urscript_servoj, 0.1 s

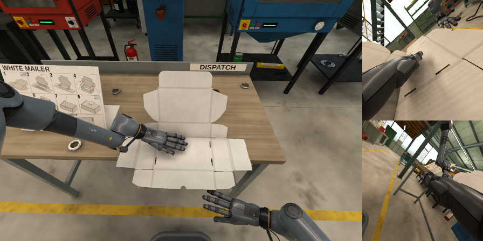R joints -40 40 -10 120 103 -50 -97, 245 -160 716, 18 47 -87, 32 81 50, 28, tips 58 103 74, 33 143 97, 6 153 101, -22 145 97. L joints 82 51 -131 93 28 29 35, 487 79 775, 0 -21 -98, 2 98 -21, 28, tips 58 -103 74, 33 -143 97, 6 -153 101, -22 -144 97. Torso joints 665. Base. Head 0 50. Camera 128 0 1415, 64 0 -77, 0 -100 0
servoj([-0.7058, 0.6908, -0.1821, 2.0858, 1.8041, -0.8686, -1.6946]) # right
rq_move(180) # right
set_thumb([0.058, 0.103, 0.074]) # right
set_index([0.033, 0.143, 0.097]) # right
set_middle([0.006, 0.153, 0.101]) # right
set_ring([-0.022, 0.145, 0.097]) # right
servoj([1.4229, 0.8876, -2.2946, 1.6192, 0.4882, 0.5046, 0.6087]) # left
rq_move(179) # left
set_thumb([0.058, -0.103, 0.074]) # left
set_index([0.033, -0.143, 0.097]) # left
set_middle([0.006, -0.153, 0.101]) # left
set_ring([-0.022, -0.144, 0.097]) # left
set_torso([0.665])
set_base([0.000, 0.000, 0.0000])
set_head([0.0000, 0.8722])

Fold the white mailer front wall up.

servoj([-0.6414, 0.6632, -0.3118, 2.1326, 1.6520, -0.7660, -1.5645]) # right
rq_move(181) # right
set_ring([-0.022, 0.144, 0.097]) # right
servoj([1.3772, 0.8532, -2.2819, 1.5653, 0.4959, 0.5123, 0.5926]) # left
rq_move(180) # left
set_thumb([0.059, -0.103, 0.074]) # left
set_index([0.033, -0.142, 0.097]) # left
set_middle([0.006, -0.152, 0.102]) # left
